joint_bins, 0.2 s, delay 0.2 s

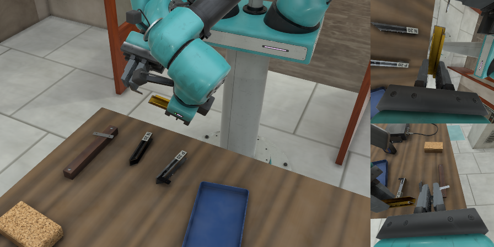R joints -8 44 116 -150 47 138, 725 -91 149, 87 -9 -48, -2 -99 13, 9. L joints -14 68 45 9 91 -73, 732 34 113, -44 -36 -82, -89 8 44, 19. Camera 1355 298 625, -72 -30 -63, -38 92 0

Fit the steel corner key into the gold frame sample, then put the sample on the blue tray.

125 129 127 130 130 129 1 128 128 128 128 128 128 0
